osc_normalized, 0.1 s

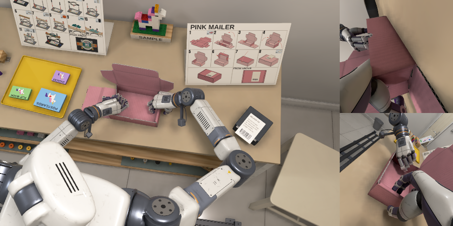R 515 -101 55, 0 14 -99, -3 99 14, 35, tips 15 22 125, 23 71 125, 6 72 125, -10 40 66, -22 39 59. L 543 101 32, 86 9 -51, -11 99 0, 31, tips 15 -12 108, 17 -74 108, 6 -43 76, -10 -40 65, -22 -40 58. Base. Camera 48 -254 1330, 34 8 -94, 23 -97 0

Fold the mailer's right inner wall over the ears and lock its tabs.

[0.003, 0.004, 0.083, -0.064, 0.000, 0.001, 0.28, 0.000, 0.000, 0.000, 0.000, 0.000, 0.000, 0.000, 0.000, 0.000, 0.000, 0.000, 0.000, 0.000, 0.000, 0.000, -0.002, -0.001, 0.005, 0.002, 0.006, -0.003, 0.37, 0.003, -0.008, -0.003, 0.000, 0.000, 0.000, 0.000, 0.000, 0.000, 0.000, 0.000, 0.000, 0.006, 0.001, 0.007, 0.000, 0.000, 0.000]
